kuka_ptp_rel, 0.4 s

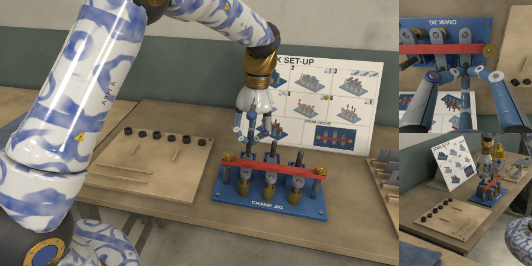R joints 26 32 -5 86 3 63 -91, 504 -255 135, -1 0 -100, 51 86 0, 8, tips 0 -11 145, 10 6 145, -11 7 145. Torso joints 512. Base. Camera -106 -269 537, 81 20 -54, 24 -97 0

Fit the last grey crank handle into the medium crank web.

PTP_REL {A1 -0.10, A2 0.85, A3 0.08, A4 -0.74, A5 0.02, A6 -0.11, A7 0.19}
GRIP(0.0)
